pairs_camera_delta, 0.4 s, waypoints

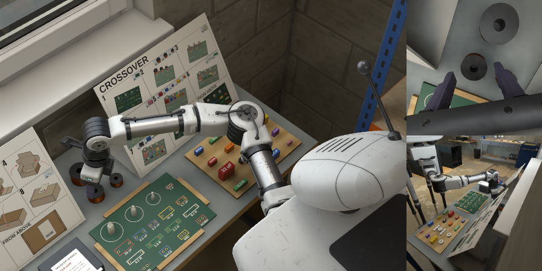R -293 129 1634, -17 60 78, 18 -76 62, 61. Base. Camera 2180, 0 -63 -77

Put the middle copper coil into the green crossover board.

position x=-2 y=+29 z=+34 rotation rx=+0.0 ry=+0.0 rz=+0.1
